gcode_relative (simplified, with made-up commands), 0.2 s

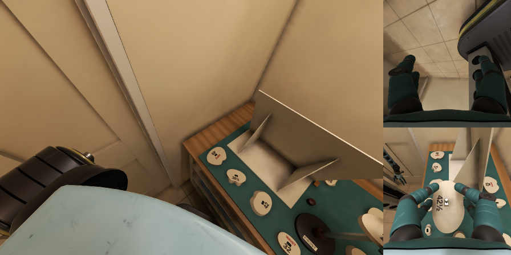R 283 -383 1110, 37 70 -61, 88 -48 -2, 26, tips 19 -22 130, 19 21 129, -19 39 131, -19 -37 131. L -79 288 504, -42 -12 -90, 62 -76 -19, 112, tips 19 66 131, 19 -66 131, -19 -66 131, -19 66 131. Base. Head 25 53. Camera 117 30 1475, 54 25 -80, 42 -91 0

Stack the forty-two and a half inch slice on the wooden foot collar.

T1 G91 G1 X0.3 Y0.3 Z-37.6
